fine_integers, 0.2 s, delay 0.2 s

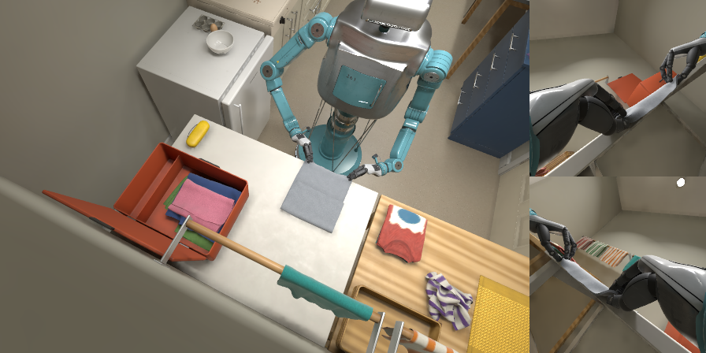R 432 -70 2, 62 61 -49, 35 35 87, 7, tips 15 35 125, 21 55 126, 4 60 126. L 432 144 2, 63 -60 -49, -36 34 -87, 9, tips 16 -34 125, 21 -55 126, 4 -60 126. Base. Camera 1135 9 1278, -38 -17 -91, -44 90 2
43221,-7030,185,9367,22307,12960,675,1526,3545,12472,2083,5451,12606,397,5988,12618,43235,14378,215,-9527,22179,-12919,853,1564,-3376,12495,2125,-5470,12620,432,-5988,12569,0,0,0

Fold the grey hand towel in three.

43245,-6927,454,9369,22244,13063,0,1523,4163,12433,2084,4753,12457,393,4935,12559,43184,14266,461,-9525,22089,-13072,0,1533,-4052,12420,2106,-4748,12441,426,-5121,12521,2,12,0
